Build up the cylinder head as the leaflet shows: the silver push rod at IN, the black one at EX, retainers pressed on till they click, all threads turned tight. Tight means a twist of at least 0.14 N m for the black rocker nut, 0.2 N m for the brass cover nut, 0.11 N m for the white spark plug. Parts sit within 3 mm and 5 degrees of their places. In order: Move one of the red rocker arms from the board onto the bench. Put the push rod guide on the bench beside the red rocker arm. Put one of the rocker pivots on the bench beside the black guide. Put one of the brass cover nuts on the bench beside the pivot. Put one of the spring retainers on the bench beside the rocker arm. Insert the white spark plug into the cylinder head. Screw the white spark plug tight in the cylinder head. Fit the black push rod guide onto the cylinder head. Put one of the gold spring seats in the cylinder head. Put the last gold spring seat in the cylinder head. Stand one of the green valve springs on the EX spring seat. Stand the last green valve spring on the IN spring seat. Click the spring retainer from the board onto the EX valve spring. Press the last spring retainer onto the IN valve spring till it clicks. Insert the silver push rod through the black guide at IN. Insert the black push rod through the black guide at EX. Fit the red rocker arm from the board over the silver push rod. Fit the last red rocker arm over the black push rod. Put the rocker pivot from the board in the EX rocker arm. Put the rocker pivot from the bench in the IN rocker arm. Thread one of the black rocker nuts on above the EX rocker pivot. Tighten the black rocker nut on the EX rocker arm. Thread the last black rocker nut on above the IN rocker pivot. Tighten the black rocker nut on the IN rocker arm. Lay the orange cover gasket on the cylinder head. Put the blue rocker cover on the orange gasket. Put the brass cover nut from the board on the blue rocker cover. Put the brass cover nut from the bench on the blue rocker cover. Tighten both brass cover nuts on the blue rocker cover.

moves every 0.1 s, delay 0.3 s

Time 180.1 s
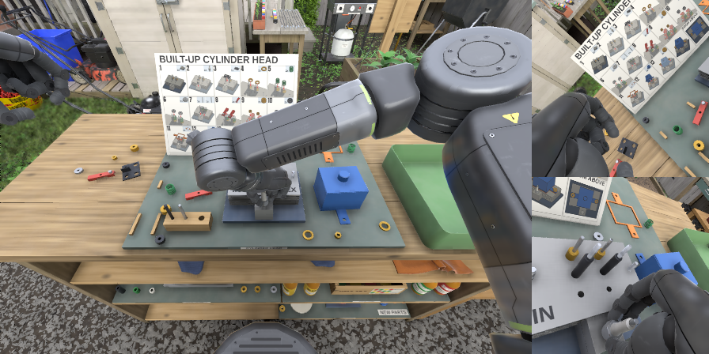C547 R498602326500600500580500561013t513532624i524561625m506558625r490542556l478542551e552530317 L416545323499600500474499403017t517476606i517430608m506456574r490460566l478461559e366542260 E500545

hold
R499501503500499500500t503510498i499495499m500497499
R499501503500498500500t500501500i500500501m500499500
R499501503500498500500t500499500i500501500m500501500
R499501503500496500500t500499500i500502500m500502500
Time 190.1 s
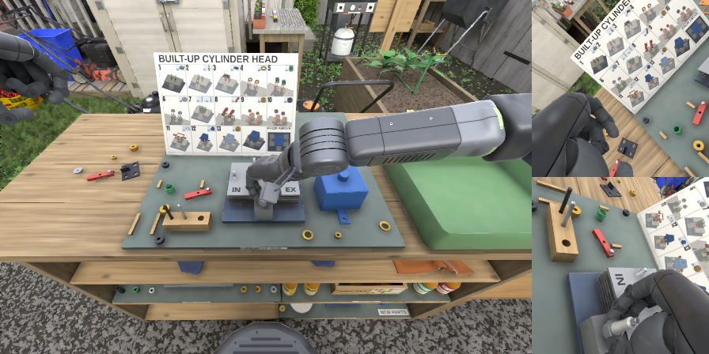C548 R498602326500600500435500576013t513533624i524561625m506560624r490541556l478542551e591540310 L416544323499600500474499403017t517476606i517430608m506456574r490460566l478461559e365542259 E500545

R498501503500555499500
R498501503500555499500e442492511
R498501503500555499500e442484506
R499501503500549499500e448474498
R499501503500539499500e459471494
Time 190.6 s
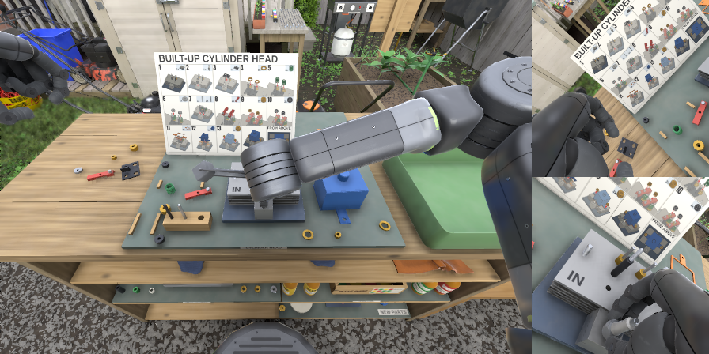C548 R498602326499600500526501597013t514532624i524561626m506559624r490543556l478542551e568539317 L416544323499600500474499403017t517476606i517430608m506456574r490460566l478461559e365542260 E500545

R499501503500522499500
R499501503499508499500
hold
hold
R500501503500499500500t504512497i499493498m500497499
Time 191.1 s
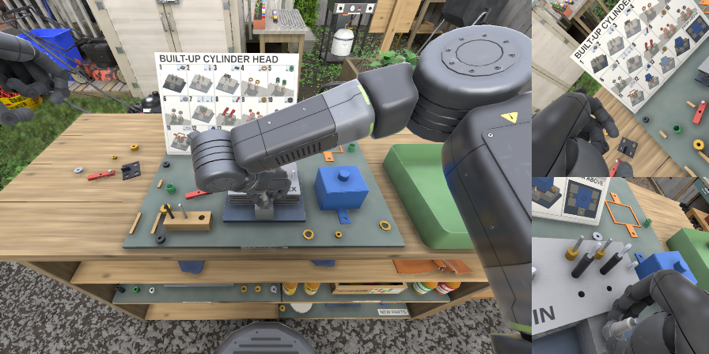C547 R498602326500600501572500569013t513532624i524561626m506559624r490543556l478542551e554532317 L416545323499600500474499403017t517476606i517430608m506456574r490460566l478461559e366542260 E500545

R499501503500497500500t501502500i500499500m500499500
Rt500499500i500501500m500501500
R499501503499497499500t500499500i500502500m500502500
R499501503499487499500t500499500i500502500m500503500
R499502502499474500500t501499500i500503500m500503500
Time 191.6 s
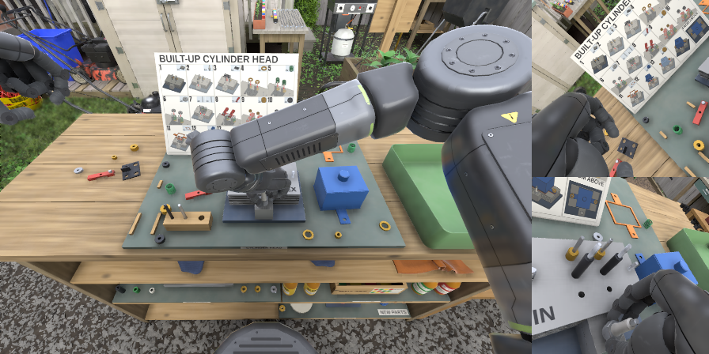C547 R498602326500600501571500570015t513531624i524561626m505559625r490543556l478542551e554532317 L416544323499600500474499403017t517476606i517430608m506456574r490460566l478461559e365542260 E500545

R500502501499460500500t502496500i500506500m500506500r500498502l500499502e526485494
R500501501499450500500t502496499m501506500r500499504l501498503
R500501501499445500500t502496500r501497505l501498506
R500502501499444500500t501499500r500499506e549496487
R499502501500444501500t500501501m500500501r500500504
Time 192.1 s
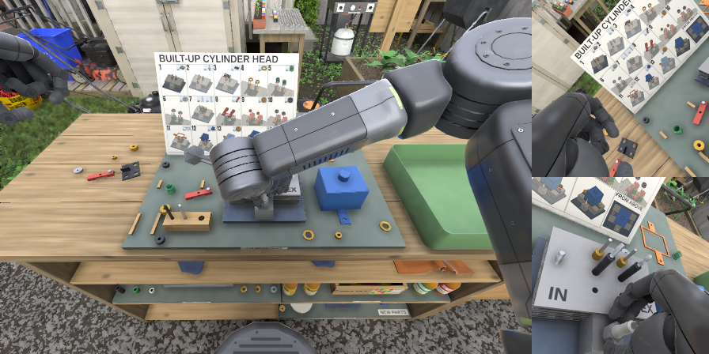C548 R498602326500600500533500594025t514526624i524566626m506565625r490542557l478541552e561530316 L416544322499600500474499403017t517476606i517430608m506456574r490460566l478461559e366542259 E500545

R498501501500445501500t500502500r500501503l500500502e545497482
R499501501499453500500t500501500r500500502l500500502
R499501502499460500500r500500502e518487486
R499501503499463500500
R499500504499466500500r500500501
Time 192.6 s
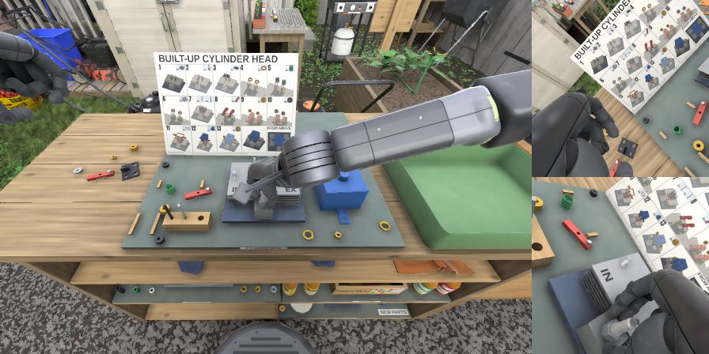C548 R498602326501600500433500574028t515525624i524569626m506568626r490541564l478539558e589531309 L416544322499600500474499403017t517476606i517430608m506456574r490460566l478461559e365542259 E500545

R499501504500469500500
R500501504500469500500e512522500
R500501503500467500500e512538503
R500501503500462500500e507548505
R500501503500458500500
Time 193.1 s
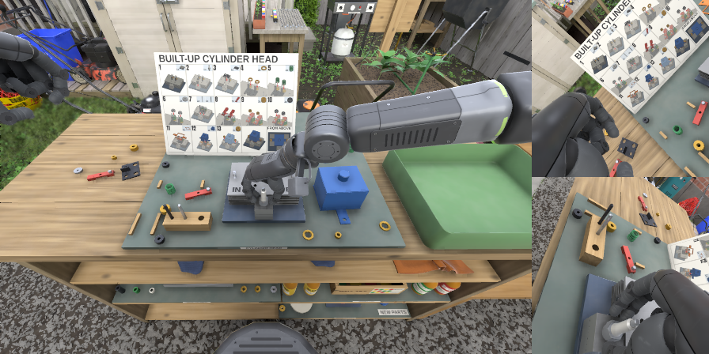C548 R497602326500600500403500523028t515525624i524569626m506568626r490540566l478539559e593536308 L416544323499600500474499403017t517476606i517430608m506456574r490460566l478461559e365542259 E500545

R500502503500454500500
R499501503500448500500t500501500i500497500m500498500
R499501503500448499500t500505500i500494500m500494500
R498501503500452499500i500493500
R499501503500467500500t500505500i500493500m500494500
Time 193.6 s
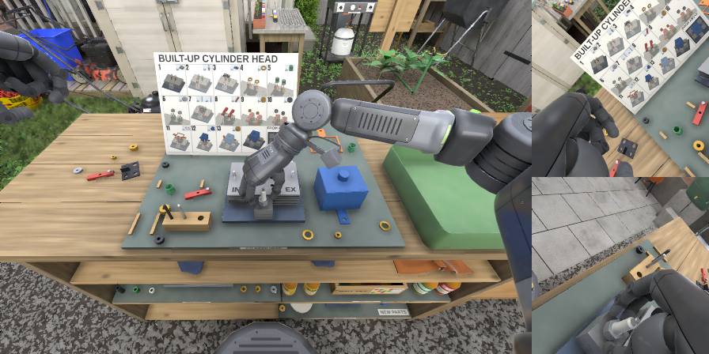C548 R498602326500600500415500447028t515525624i524568626m506567626r490540566l478539559e585556314 L416544322499600500474499403017t517476606i517430608m506456574r490460566l478461559e365542259 E500545

R500502503500485500500t500504500m500499500
R501502503t500504499i499496499m500498499
Rt501511496i498493497m500494497r500500498l501500498
R500502503500511499500t502518494i498490496m500490496r500500497e518489496
R500502503500525499500t502519493i498489496m499490495l501500497
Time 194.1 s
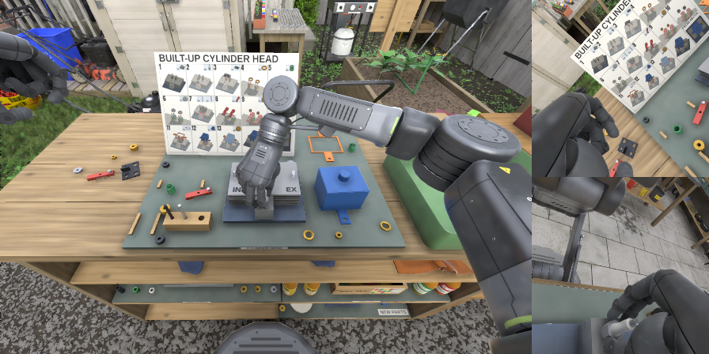C548 R498602326499600499450499413017t515530625i525562627m506562626r490540566l478539559e573559318 L416544322499600500474499403017t517476606i517430608m506456574r490460566l478461559e366542259 E500545

R500501503501539500500t502518494r500500497
R500501503501549500500r500500497l501500498e549485482
R500501503500553501500l500500498
R500501503500553501500r500500497l500500498e537457480
R499501503500547501500e525437481
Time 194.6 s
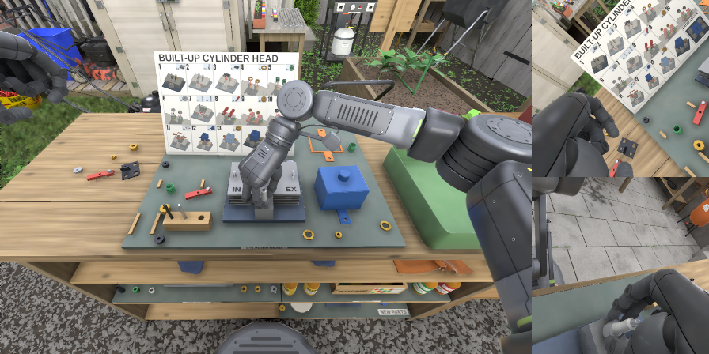C548 R498602326501600500415501448014t515532624i524561626m505561625r490540561l479539556e585556314 L416544322499600500474499403017t517476606i517430608m506456574r490460566l478461559e365542259 E500545

R499501504500538501500t503517494m501493497r500501497l500501498e508435484
R500501504500533501500
R500500504500530500500e496451487
R500501503500530499500r499501499l500501499e491458490
R500501502500531499500t502513496i498491497m500495498
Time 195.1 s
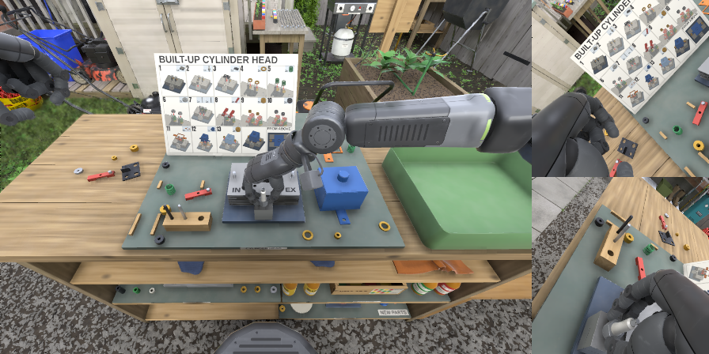C547 R497602326500600500403500524014t515532624i525561626m506560624r490541558l479540553e593535308 L416545323499600500474499403017t517476606i517430608m506456574r490460566l478461559e365542260 E500545

R499501502500531500500r500501499l500501499
R499501502500535501500t503514496i497490497m500494498r500501499e489492502
R499501502499542501500t504516495i497489496m500493498
R499501502499549500500t504517494r500501499e465488509
R499501502500552500500m499493497
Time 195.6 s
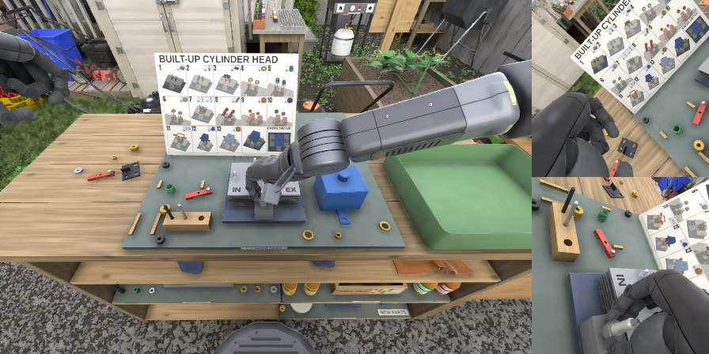C547 R498602326500600500431500572014t514532624i525561626m506560625r490542556l478542551e587526308 L416545323499600500474499403017t517476606i517430608m506456574r490460566l478461559e365542259 E500545

R498501502500554499500e445486509
R498501503500555499500
R499501503500555499500
R499501502500552500500t505519494m500496498e454497502
R499501502500543500500
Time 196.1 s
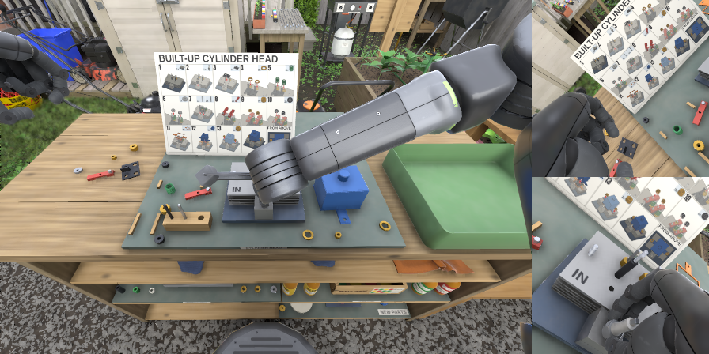C547 R498602326500600500517500599013t514531624i524560625m506558624r490543556l478542551e566524314 L416544323499600500474499403017t517476606i517430608m506456574r490460566l478461559e365542260 E500545

R499501502499526500500
hold
R499501503499502500500
hold
hold
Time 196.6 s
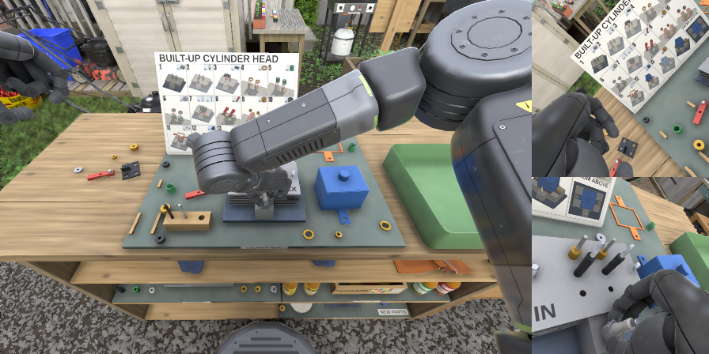C548 R498602326500600500570500571013t513532624i524560625m506559624r490543556l478542551e553527315 L416544323499600500474499403017t517476606i517430608m506456574r490460566l478461559e366542260 E500545

R499501503499499500500t505513497i499493498m500497499
R499501503499498500500t501504499i500498499m500499499
Rt500499500i500501500m500501500
R499501502499497500500t500499500i500502500m500502500
R499501502499486500500t500499500i500502500m500502500
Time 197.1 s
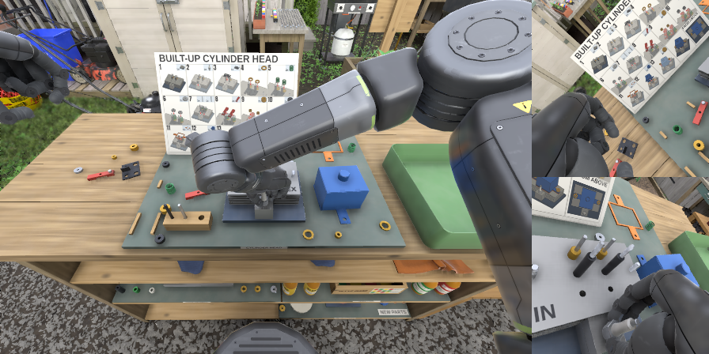C547 R498602326501600500569499572014t513531624i524560625m506559624r490543556l478542551e552527315 L416544323499600500474499403017t517476606i517430608m506456574r490460566l478461559e366542260 E500545

R499501502499473501500t501499500i500503500m500503500
R499501501499460501500t501496500i500506500m500506500r500499502l500499501e527485493
R499502501499451500500t502496500m500507501r500498504l501498503
R500502501500447500500m501505501l501497504e545491490
R500502501499445501500t501500500r500499506l501499505
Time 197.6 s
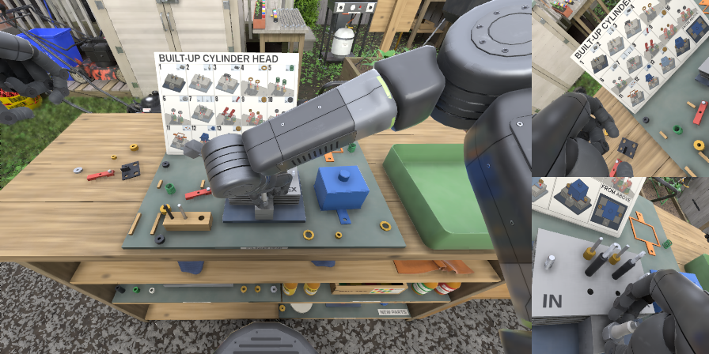C548 R498602326500600500539500592023t513527624i524565625m506563624r490543556l478542551e560525314 L416544322499600500474499403017t517476606i517430608m506456574r490460566l478461559e366542259 E500545

R499501500499445501500e549496484
R499501501499447500500r500500504l500500503
R499501501500454500500e530492484
R499502502499461500500r500500502l500500502e518487486
R499501503499465500500
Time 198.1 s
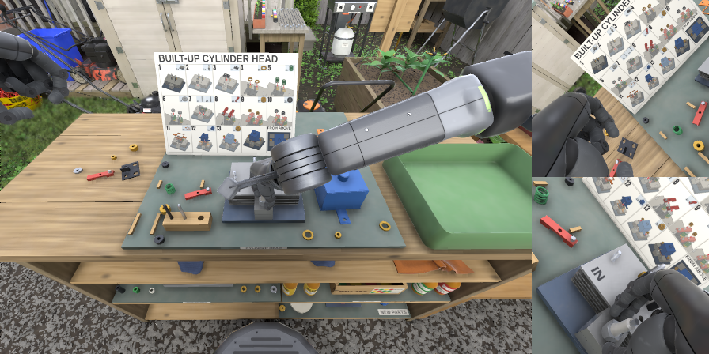C548 R498602326501600500445500584028t515525624i524568625m507568625r490541564l479539557e584526309 L416544322499600500474499403017t517476606i517430608m506456574r490460566l478461559e365542259 E500545

R499500505499468500500
R499500505500471500500
R499501504500472500500e518523500
R500501503499471500500e519538503
R501501503499466500500e512546505
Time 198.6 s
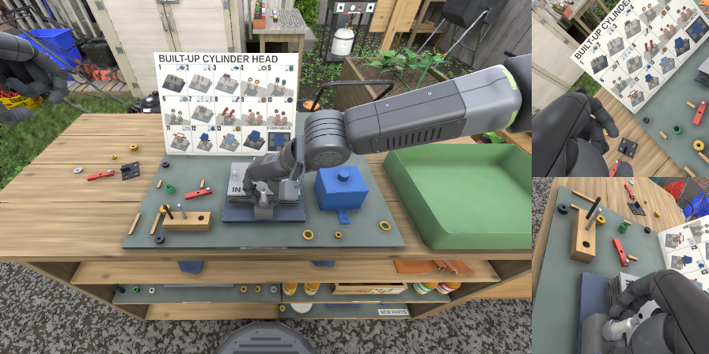C548 R497602326501600500407500535028t515525624i524568625m507568625r490541565l478539559e590526306 L416544323499600500474499403017t517476606i517430608m506456574r490460566l478461559e365542259 E500545

R500500503500461500500e501547507
R500501503501457500500
R499502503501451500500
R499501503500448500500t500504500i500496500m500496500
R499501503500451499500m500495500
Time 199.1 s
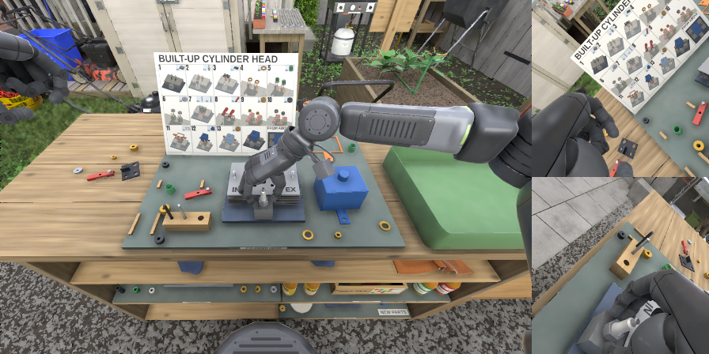C548 R497602326500600499402500480028t515525624i524568625m507568625r490541565l478539559e592549310 L416544323499600500474499403017t517476606i517430608m506456574r490460566l478461559e365542259 E500545

R499501503500461499500t500504500i500495500m500495500
R499502502500479499500t500504500i500495500m500495500
R500502503500493500500i500495500m500499500
R500502503t501500500i500499500m500499500
R500502503500506500500t501508498i499496499m500496498r500500499l500500499e514490497
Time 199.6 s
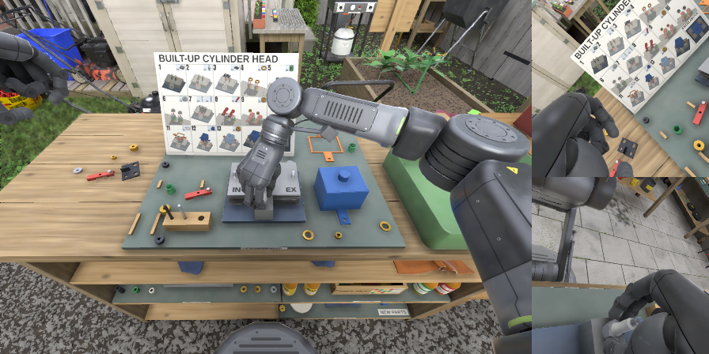C548 R498602326500600500447500415019t515529624i524563625m507563625r490541565l478539559e574558317 L416544322499600500474499403017t517476606i517430608m506456574r490460566l478461559e366542259 E500545

R500502503500519499500t502513496i498494498m499492497r500500497l501500497
R500502503500533499500t501513496m499493497
R500502503500545500500t502514496i499492497m499492497r500500497l501501497e548485483
R500501503500551500500t502515495i499491497m500492497r500500497l501500498
R500501502500549501500t503516495i498489497l500500498e539472481
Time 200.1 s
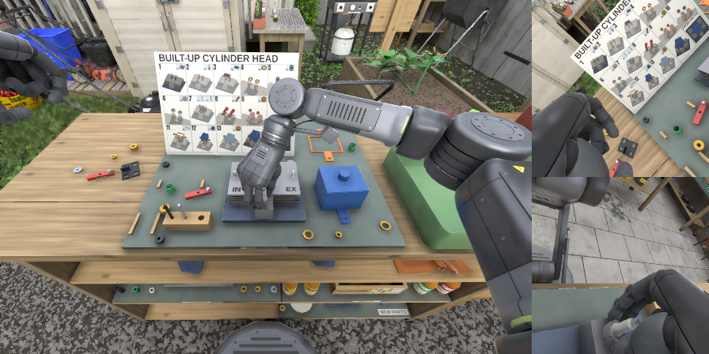C548 R498602326501600500434500425016t515531624i524562626m506562625r490541564l479539557e577557317 L416544322499600500474499403017t517476606i517430608m506456574r490460566l478461559e366542259 E500545

R500501502501546501500t504517494i498489496m500493497r500500497l500500498e530463482
R499501502500541501500l500500498
R499501502500537501500r500501497l500501498
R499500502500535500500
R499501502500535499500e501482496 Le496503487
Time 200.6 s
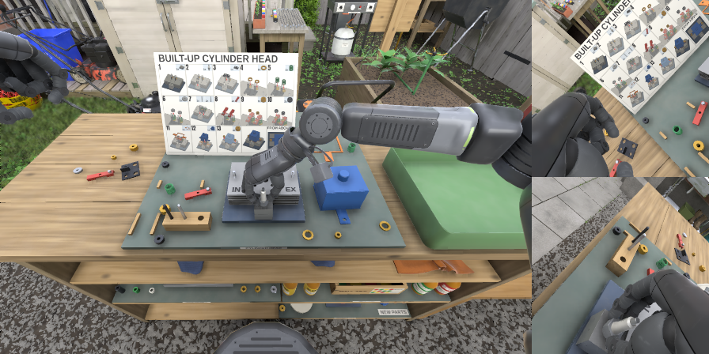C548 R498602326500600500400500501013t514533623i524561625m506560624r490541559l479540554e593549310 L416544322499600500474499403017t517476606i517430608m506456574r490460566l478461559e365542259 E500545

R499501502500538499500r499501499l500501499
R499501502500541500500
R499501502500547500500
R498501502500552500500i497489496r500501499
R498501503500555500500e452489517
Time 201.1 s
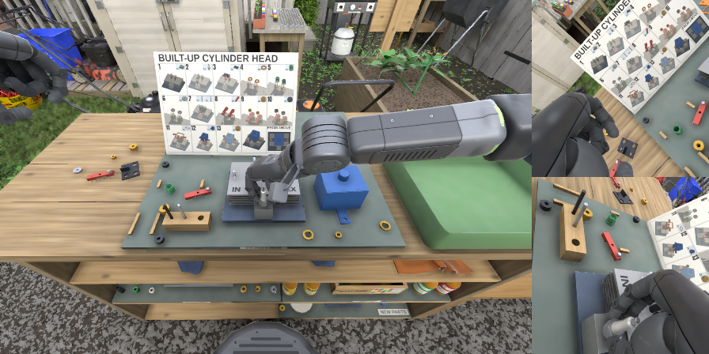C548 R498602326500600500427500568013t513533623i525561625m506560624r490542557l478541552e593540309 L416544322499600500474499403017t517476606i517430608m506456574r490460566l478461559e365542259 E500545

R498501503501556499500
R498500503501556498500e440491514
R498501503500555499500e443489509
R499501503500551499500e446478502 Le496503486
R499500503500545499500t506518495m500494498l500500499e454471496
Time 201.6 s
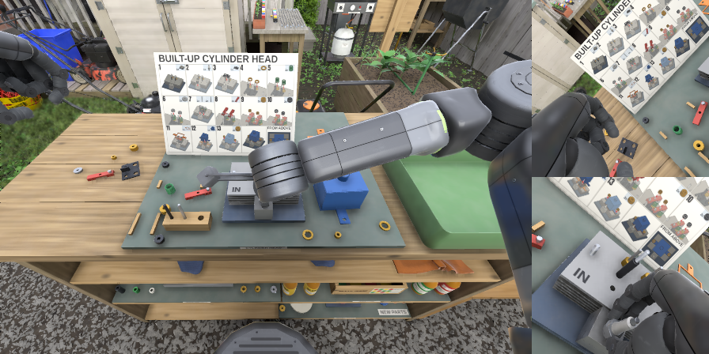C547 R498603326499600500506500600013t513532623i523561625m506559624r490543556l478542551e576539316 L416544323499600500474499403017t517476606i517430608m506456574r490460566l478461559e365542260 E500545

R499500503500530499500e467474494
hold
hold
hold
R499501503500499499500t505515495i499491497m500495498
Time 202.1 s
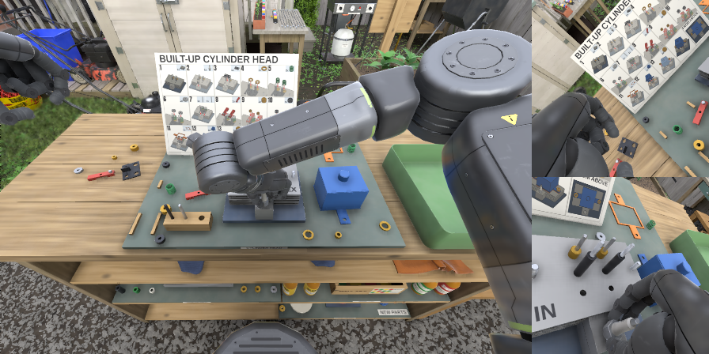C547 R498602326499600500571500570013t513532624i523561625m506559625r490543556l478542551e554532317 L416545323499600500474499403017t517476606i517430608m506456574r490460566l478461559e366541260 E500545

R499501503500498499500t502506498i500497499m500498499
Rt500499500i500501500m500501500
R499501503500497500500t500499500m500502500
R499501503499486500500t500499500i500502500m500502500
R499501502499473499500t501499500i500503500m500502500
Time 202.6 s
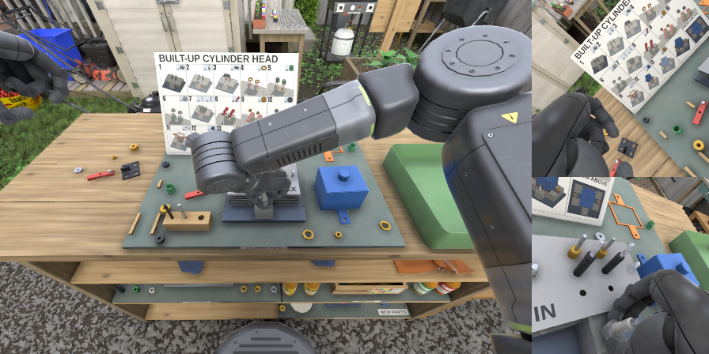C548 R498602326500600500570500572015t513531624i524562625m506559625r490543556l478542551e554532317 L416544323499600500474499403017t517476606i517430608m506456574r490460566l478461559e365541259 E500545

R499501502500460500500t501496500i500505500m500506500r500500501l500500501
R500501501500450500500t501496500m500507500r500500503l500499503e538487492
R500501501499446500500t501496500i500503500m501506500r500499504l501497504
R500501501499445500500t501499500m501502500r500498507l501499504e549492486
R500502501499445500500
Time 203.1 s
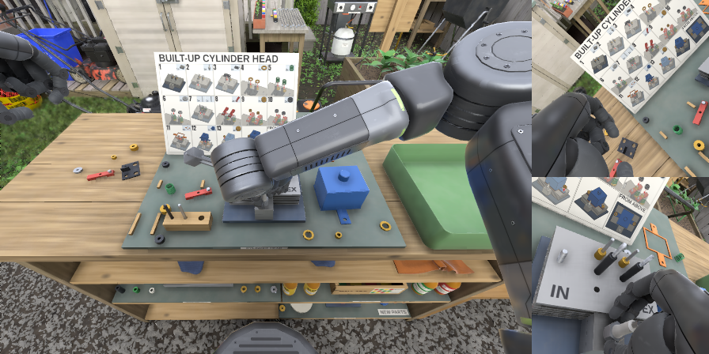C548 R498602326500600500522500598026t514526624i524567625m506566625r490543557l478541552e567530315 L416544322499600500474499403017t517476606i517430608m506456574r490460566l478461559e366541259 E500545

R499501501500446500500r500501503l500500502e544499483
R499502502500452501500r500500502l500500502e531492483
R499502502499460501500
R499501503499464500500l500500502
R499500504499466499500r500499501
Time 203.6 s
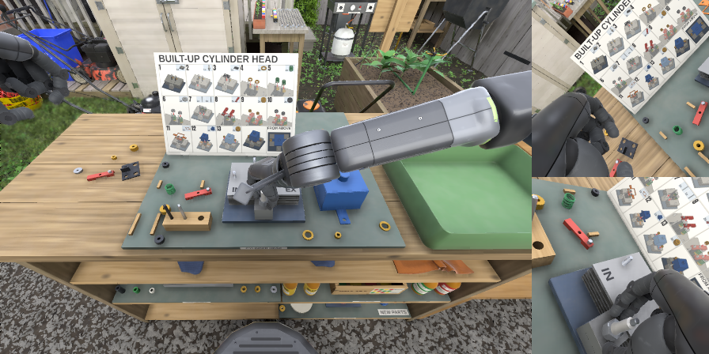C547 R498603326500600501432500573028t514525624i524568625m507568625r490541564l478540557e589531309 L416544323499600500474499403017t517476606i517430608m506456574r490460566l478461559e365541259 E500545

R499500504500468500500
R499501504500469500500l501500501e512521500
R500502503500467500500e511536503
R500502503500463500500e505545505
R500501503500459500500e494538507
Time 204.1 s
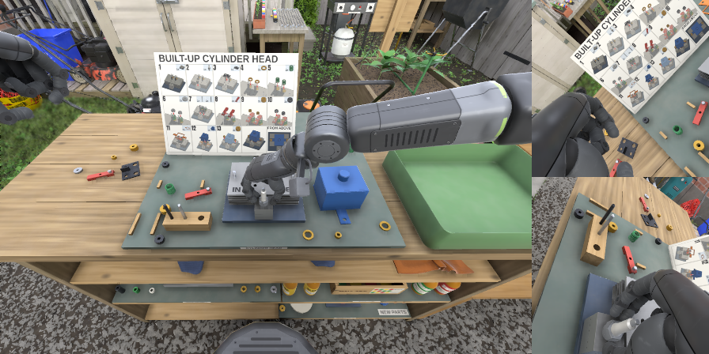C548 R497602326500600500402500521028t515525624i524568625m507568625r490540566l478539559e593536308 L416544322499600500474499403017t517476606i517430608m506456574r490460566l478461559e365541259 E500545

R500501503500454499500
R499501503500449499500
R498501503500448500500t500504500i500496500m500496500
R499502503500453500500e468497511
R499502503500467499500t500504500i500496500m500496500
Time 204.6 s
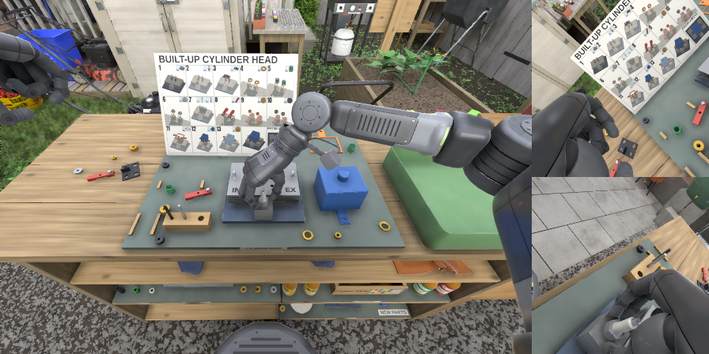C547 R498603326500600500416500446028t515525624i524568625m507568625r490540566l479540559e584557314 L416545323499600500474499403017t517476606i517430608m506456574r490460566l478461559e365541259 E500545

Rt500504500i500496500m500496500
R500501503500497500500t500504500i500496500m500496500
Rt500501500i500501500m500496500
R501502503500511500500t501505499i500498499m500498499
R500502503500525499500t502513496i499494498m499495497r500501498l500500498
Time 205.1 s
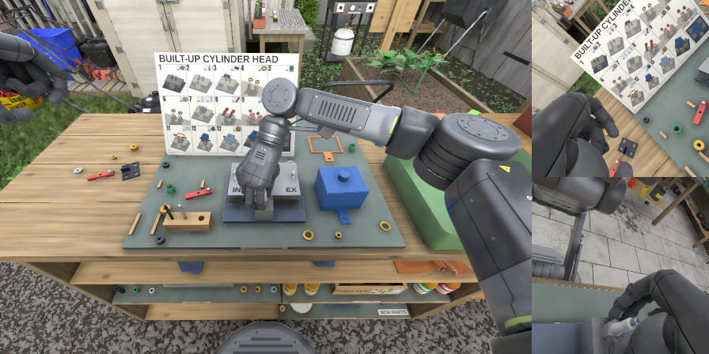C548 R498603326500600500450500413018t515530624i524563625m507563625r490540566l479540559e573558318 L416545322499600500474499403017t517476606i517430608m506456574r490460566l478461559e366541259 E500545

R500502503500539499500t503520493i498490497m499491496r500500497e543489487
R500501502500549500500t503521493i498490497m499491496r500500497l501500497
R500501501500553501500i498490497r500500497e547477480
R500501501500551501500i498488496r500500497l501501498e538461480
R499500502500545501500t504519493r500500497l500500498e523440482
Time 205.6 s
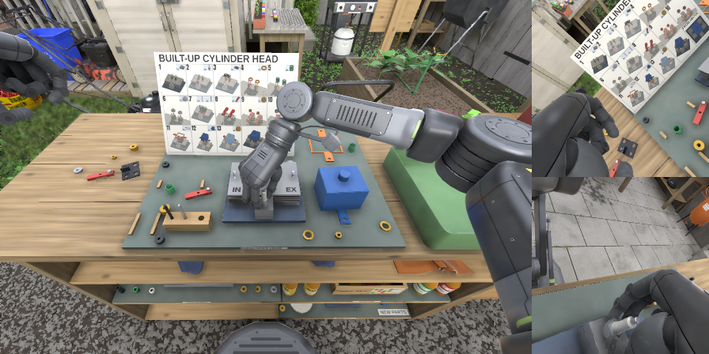C548 R498602326501600500419501441013t514533623i524562625m506560624r490540564l479540557e581557315 L416544322499600500474499403017t517476606i517430608m506456574r490460566l478461559e365541259 E500545

R499500503500539501500r500500497l500500498e508434484
R499500503500533500500t504517494i499490497m500494498l500500498
R499500503500530500500t503513496i499492498m501496499r500501497l500501498e494448487
R499500503500530500500l500501498
R499501502500531500500t504516495i498490497m500495498
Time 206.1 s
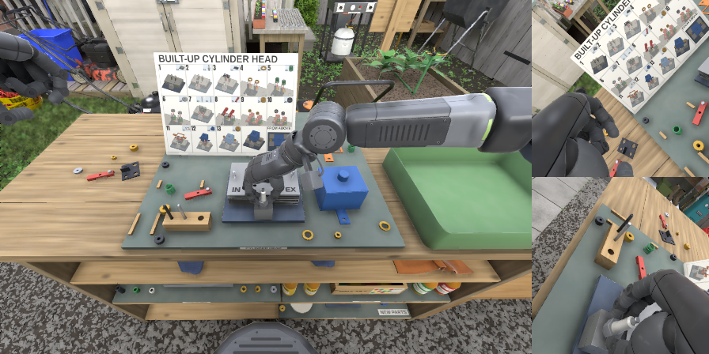C547 R498603326501600500403501524013t514533624i524562625m505559624r490540559l479540554e593535308 L416545323499600500474499403017t517476606i517430608m506456574r490460566l478461559e365542259 E500545

R498501502500531500500t505518493i498489496m500493497r499501499l500501499
R498501502500534500500t505520493
R498501502500542500500r499501499e477493507
R498501502500550500500r500502499
R498501503500554499500e451487511
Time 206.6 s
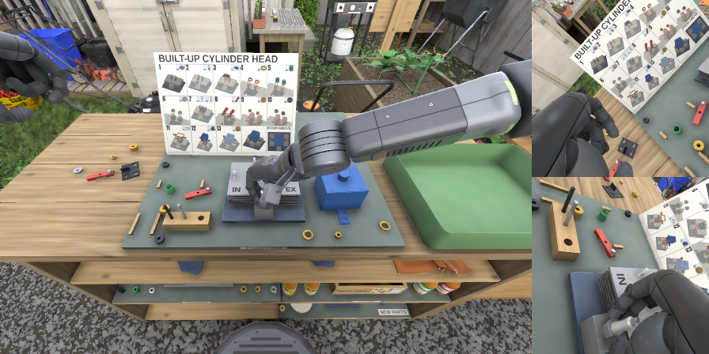C548 R498603326500600500431500572013t513533624i524561625m506560624r490541557l478542551e587526307 L416544323499600500474499403017t517476606i517430608m506456574r490460566l478461559e365541259 E500545

R498501503500556499500
R498501503500556499500e442490507
R498501503500555499500t509520493
R499500503500552499500
R499500503500544499500t513520493m499492496e463498500
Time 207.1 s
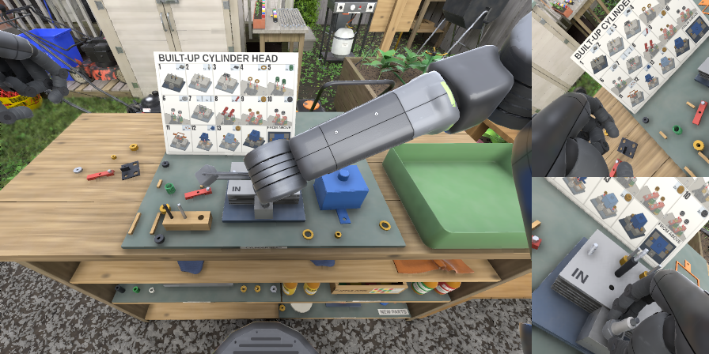C548 R498603326499600500509500600012t511533623i524560625m507560624r490543556l478542551e571525313 L416544322499600500474499403017t517476606i517430608m506456574r490460566l478461559e365541260 E500545

R499500502500526499500t515520493m499491496
Rt517521493
hold
Rt519521492i497492497
Rt514515496i498494498m499493497
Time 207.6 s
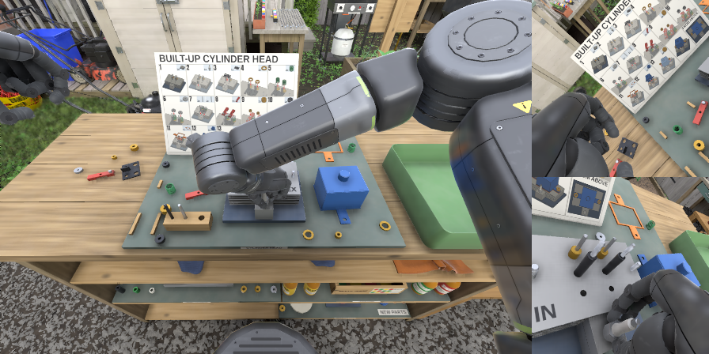C547 R498603326500600501571500571011t506534623i525559624m507561625r490543556l478542551e552527315 L416544323499600500474499403017t517476606i517430608m506456574r490460566l478461559e366541259 E500545

R499500503499500500500t504504499i499498499m500498499
R499500503499499500500t500499500i500501500m500501500
Rt500499500m500502500
R499501502500497500500t501499500i500502500m500502500
R499501501500487500500t502498500i500503500m500503500
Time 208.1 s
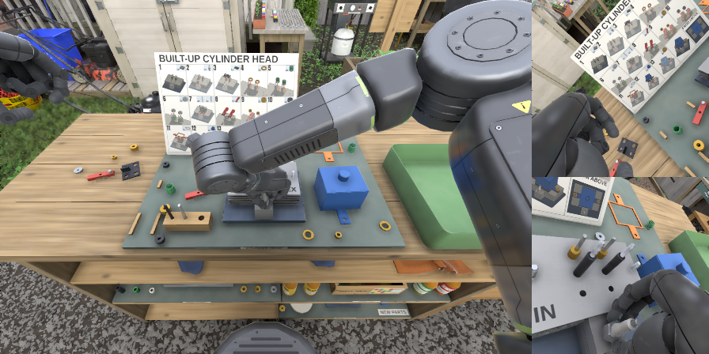C547 R498603326500600500570500571013t505533623i525559624m506561625r490543556l478542551e552527315 L416544323499600500474499403017t517476606i517430608m506456574r490460566l478461559e365541259 E500545

R499501501499475500500t504494500i500506500m500505500r500499502l500499501
R499501502499463500500t508494501i500505501r500498504l501498503
R499502502499455500500t508496501i499504501m500503501r500497505l500499503e534487493
R500502501499452500500i499503501r500499506l501499505
R500501500500451500500e544492489
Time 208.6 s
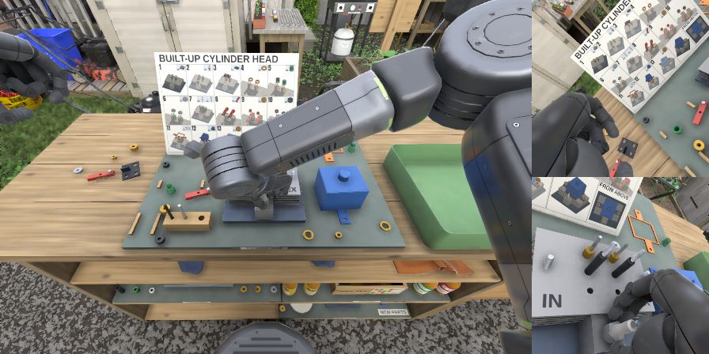C548 R498603326500600500541500591025t509526623i525565625m506567625r490542558l478541552e560526314 L416544322499600500474499403017t517476606i517430608m506456574r490460566l478461559e366541259 E500545

R499501501500450501500t501501500r500500504l500500503
R499501501499450501500l500500502e543496484
R500502501499451500500r500500502
R499501502499453500500t501502501i500497500m500497500r500500501l501499502e523488484
R499501503499461500500t501504501i500495500m500494500e512482486
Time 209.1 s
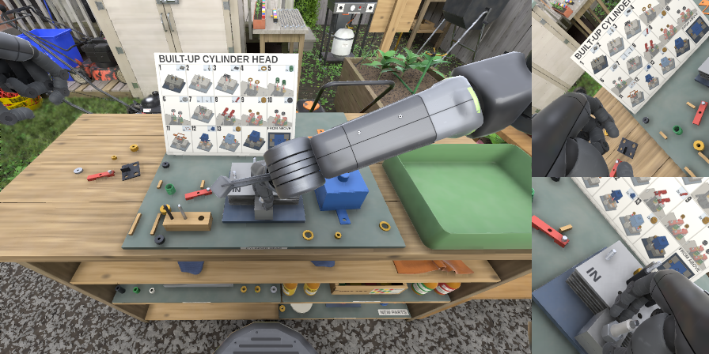C548 R498603326500600500454500589028t514525624i524568625m506568626r490540565l478540558e582526310 L416544323499600500474499403017t517476606i517430608m506456574r490460566l478461559e365541259 E500545

R499500504499469500500i500495500e505479488
R499500504500475500500t500506500i500494500m500494500e505489492
R500500505500484500500t500506500i500494500m500494500e507492493
Rt500501500i500496500m500499500e504493494
Rt500510497i499496498m500496498r500500499l500500499
